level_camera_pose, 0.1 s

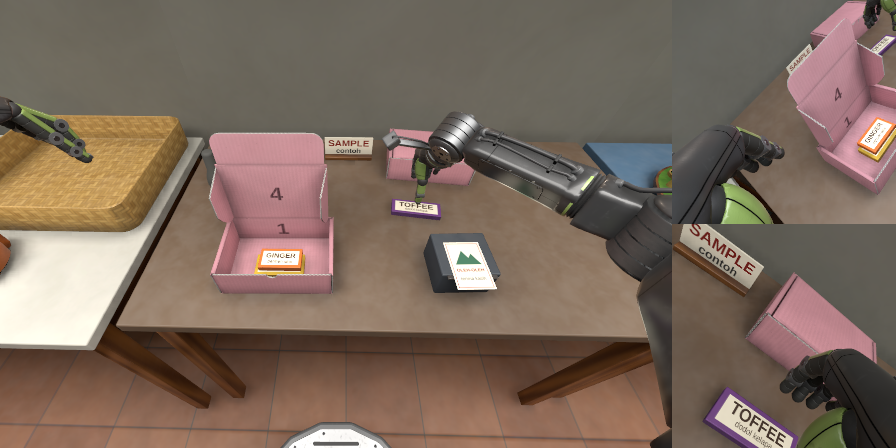R 195 476 538, 0 100 -1, 13 1 99, 73, tips 15 3 124, 21 91 125, 4 91 125, -12 91 122, -28 90 108. L -376 247 292, 15 99 -7, -43 0 -90, 96, tips 15 12 123, 21 -104 125, 4 -107 125, -13 -107 122, -28 -103 103. Base. Head 0 49. Camera 592, 0 75 66, 100 0 0
R549619384500600499513501599073t500500500i500500500m500500500r500500500l500500500 L406562323515599493457500410096t500500500i500500500m500500500r500500500l500500500 B500500500 E500500

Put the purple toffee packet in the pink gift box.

R553624391500600499515501599074m500501500 Li500499500m500501500l500499500
